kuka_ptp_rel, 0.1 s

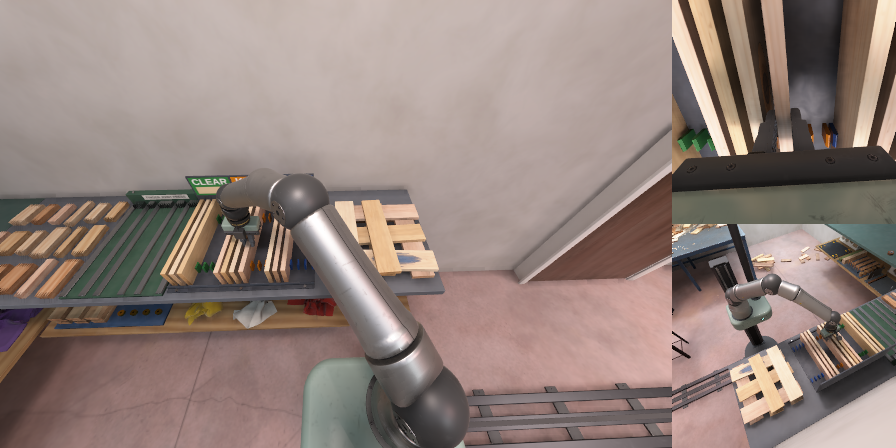R joints -36 54 11 70 -9 54 47, 521 448 79, 1 5 -100, 1 -100 -5, 15. Torso joints 579. Base. Camera 10 147 739, 67 -2 -74, -3 -100 0

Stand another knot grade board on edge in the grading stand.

PTP_REL {A1 0.02, A2 -0.14, A3 0.01, A4 0.23, A5 0.01, A6 -0.13, A7 0.01}
GRIP(30.4)
